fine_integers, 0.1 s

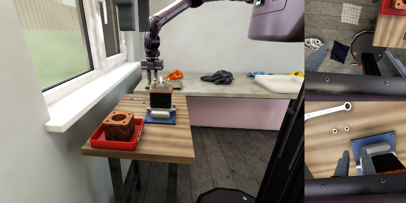R 486 -302 141, 0 0 -100, -99 13 0, 22. L 434 227 400, 0 0 -100, 0 -100 0, 110. Base. Camera 369 512 383, 14 -91 -40, -99 -14 -2
48601,-30182,14092,-20758,23565,31,2208,43390,22663,39985,-31405,19,-18,11000,0,0,0

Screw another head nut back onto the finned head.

49979,-32290,9484,-22021,22401,53,2208,43399,22613,39935,-31411,17,-1,11000,-1,-5,-5
